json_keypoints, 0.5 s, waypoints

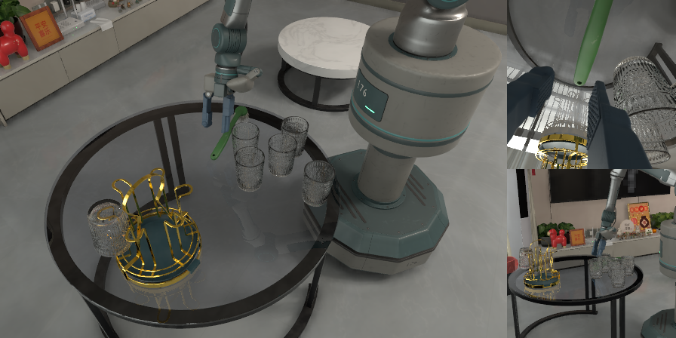R 549 -118 84, 19 31 -93, -75 66 6, 43. Camera 770 726 789, -25 -66 -71, -94 34 1
{"arm": {"points": [526.2, -154.8, 196.1, 573.1, -138.4, 82.5, 525.9, -97.1, 86.3]}}

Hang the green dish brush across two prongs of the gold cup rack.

{"arm": {"points": [512.4, -170.4, 174.6, 557.2, -151.4, 60.5, 509.4, -111.1, 65.7]}}
